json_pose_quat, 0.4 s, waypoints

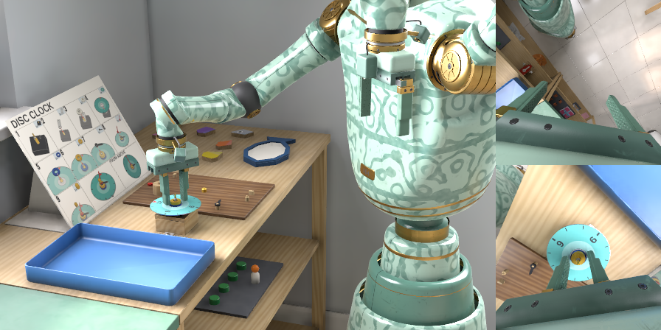R 538 -216 77, 0 1 -100, 99 13 0, 34. L 335 339 394, 0 0 -100, 0 100 0, 110. Base. Camera 1063 1480 825, -36 -86 -36, -92 40 -3
{"right": {"position": [0.538, -0.216, 0.077], "rotation": [0.002, -0.660, -0.751, -0.003], "gripper": 0.034}, "left": {"position": [0.335, 0.339, 0.394], "rotation": [0.000, 0.000, 1.000, 0.001], "gripper": 0.110}, "base": [0.000, 0.000, 0.000]}

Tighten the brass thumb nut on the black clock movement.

{"right": {"position": [0.538, -0.216, 0.078], "rotation": [-0.002, -0.583, -0.812, -0.002]}}
